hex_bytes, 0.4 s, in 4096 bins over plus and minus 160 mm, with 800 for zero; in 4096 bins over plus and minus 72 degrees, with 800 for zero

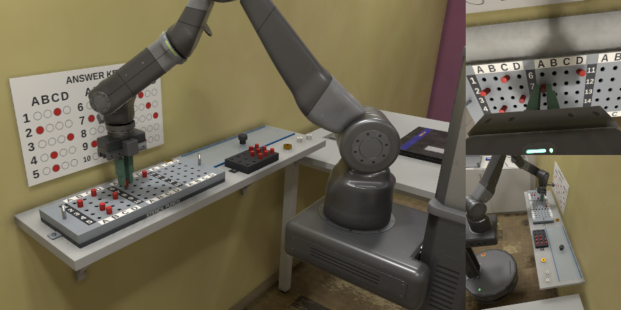R -266 440 965, 0 100 0, 66 0 75, 11. Base. Camera 498, 0 36 93, 100 -1 0

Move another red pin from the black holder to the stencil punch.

7FF7FF863800800800CDE800800800
